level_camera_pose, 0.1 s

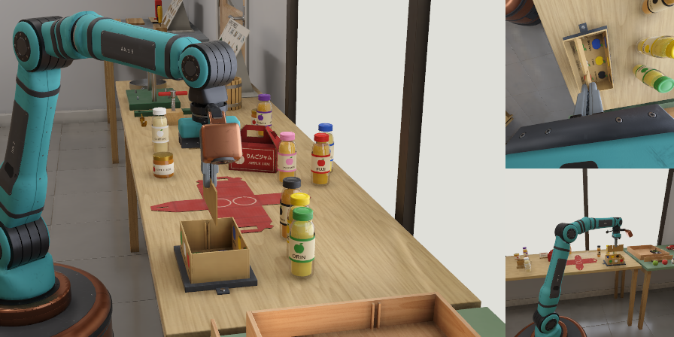R -82 468 1363, 0 100 0, 98 0 21, 2. Base. Camera 656, 0 31 95, 100 0 0
R480617591500600500598500521002 B500500500

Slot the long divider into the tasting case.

R481624591500600500598500521000
